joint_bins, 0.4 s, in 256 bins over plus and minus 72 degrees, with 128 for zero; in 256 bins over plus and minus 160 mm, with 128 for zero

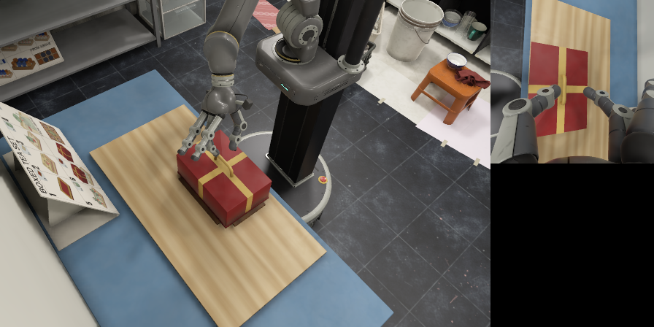R joints 14 6 25 136 46 31 -51, 476 191 1032, 26 46 -85, 95 4 31, 41, tips 0 -33 176, 30 125 157, 0 31 178, -30 123 158. Torso joints 784. Camera 890 738 1909, -40 -43 -81, -80 59 8

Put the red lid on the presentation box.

128 115 126 122 110 146 142 84 128 128 128 128 128 128 128 128 128 128 128 128 128
